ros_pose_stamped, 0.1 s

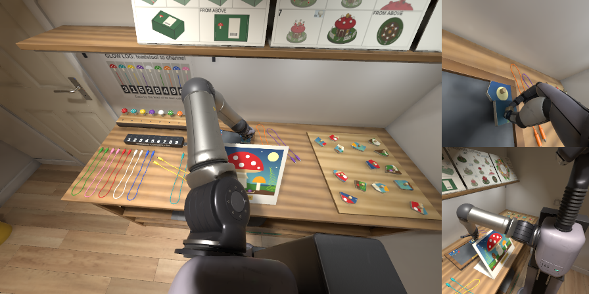R -38 -640 49, 1 0 -100, -75 -66 -1, 1, tips 13 30 104, 13 51 105, 6 38 54, -8 35 49. Base. Head -85 52. Camera 56 -78 681, 5 -61 -79, -100 -9 0
pose: {position: {x: -0.0376, y: -0.6399, z: 0.0491}, orientation: {x: -0.912, y: 0.411, z: -0.004, w: 0.002}}
gripper: {position: 0.0011}
thumb: {thumb_x: 0.0131, thumb_y: 0.0305, thumb_z: 0.1045}
index: {index_x: 0.0131, index_y: 0.0506, index_z: 0.1051}
middle: {middle_x: 0.0058, middle_y: 0.0378, middle_z: 0.0540}
ring: {ring_x: -0.0084, ring_y: 0.0349, ring_z: 0.0487}
base: {forward: 0.0000, left: 0.0000, turn_left: 0.000}
head: {pan: -1.484, tilt: 0.909}

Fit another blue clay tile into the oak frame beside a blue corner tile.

pose: {position: {x: -0.0371, y: -0.6398, z: 0.0431}, orientation: {x: -0.912, y: 0.411, z: -0.005, w: 0.002}}
gripper: {position: 0.0005}
thumb: {thumb_x: 0.0136, thumb_y: 0.0382, thumb_z: 0.1019}
index: {index_x: 0.0140, index_y: 0.0448, index_z: 0.1032}
middle: {middle_x: 0.0058, middle_y: 0.0373, middle_z: 0.0542}
ring: {ring_x: -0.0084, ring_y: 0.0344, ring_z: 0.0490}
base: {forward: -0.0001, left: 0.0000, turn_left: 0.000}
